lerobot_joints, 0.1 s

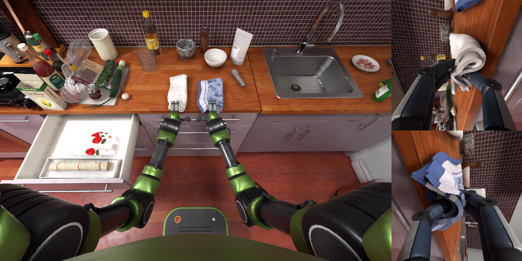R joints -18 7 84 -14 -53 22, 695 -89 927, 98 0 -17, 17 0 98, 3, tips 0 -13 146, 12 7 146, -12 7 147. L joints -15 6 86 -12 -53 20, 694 110 928, 99 0 -17, -17 0 -99, 3, tips 0 14 146, 12 -6 147, -12 -7 147. Torso joints 693. Base. Head 0 60. Camera 101 0 1682, 50 0 -87, 0 -100 0
{"right_j1.pos": -18.0, "right_j2.pos": 6.9, "right_j3.pos": 84.3, "right_j4.pos": -14.2, "right_j5.pos": -53.2, "right_j6.pos": 22.4, "right_grip.pos": 2, "right_thumb_x.pos": 0.0, "right_thumb_y.pos": -13.0, "right_thumb_z.pos": 145.5, "right_index_x.pos": 11.5, "right_index_y.pos": 7.3, "right_index_z.pos": 146.1, "right_middle_x.pos": -11.5, "right_middle_y.pos": 7.0, "right_middle_z.pos": 147.0, "left_j1.pos": -15.4, "left_j2.pos": 5.9, "left_j3.pos": 85.7, "left_j4.pos": -12.3, "left_j5.pos": -52.9, "left_j6.pos": 19.6, "left_grip.pos": 2, "left_thumb_x.pos": 0.0, "left_thumb_y.pos": 13.6, "left_thumb_z.pos": 145.6, "left_index_x.pos": 11.5, "left_index_y.pos": -6.2, "left_index_z.pos": 147.3, "left_middle_x.pos": -11.5, "left_middle_y.pos": -6.8, "left_middle_z.pos": 146.8, "t1.pos": 693.1, "forward.pos": 0.0, "left.pos": 0.0, "turn_left.pos": 0.0, "pan.pos": 0.0, "tilt.pos": 60.1}

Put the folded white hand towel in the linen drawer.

{"right_j1.pos": -17.9, "right_j2.pos": 6.4, "right_j3.pos": 89.0, "right_j4.pos": -13.5, "right_j5.pos": -57.4, "right_j6.pos": 21.2, "right_grip.pos": 0, "right_thumb_x.pos": 0.0, "right_thumb_y.pos": 17.7, "right_thumb_z.pos": 127.9, "right_index_x.pos": 11.5, "right_index_y.pos": -14.9, "right_index_z.pos": 134.3, "right_middle_x.pos": -11.5, "right_middle_y.pos": -16.8, "right_middle_z.pos": 134.2, "left_j1.pos": -15.5, "left_j2.pos": 5.2, "left_j3.pos": 90.6, "left_j4.pos": -12.1, "left_j5.pos": -57.2, "left_j6.pos": 18.6, "left_grip.pos": 0, "left_thumb_x.pos": 0.0, "left_thumb_y.pos": -16.6, "left_thumb_z.pos": 128.6, "left_index_x.pos": 11.5, "left_index_y.pos": 18.0, "left_index_z.pos": 134.1, "left_middle_x.pos": -11.5, "left_middle_y.pos": 16.4, "left_middle_z.pos": 134.2, "t1.pos": 693.1, "forward.pos": 0.0, "left.pos": 0.0, "turn_left.pos": 0.0, "pan.pos": 0.0, "tilt.pos": 60.1}
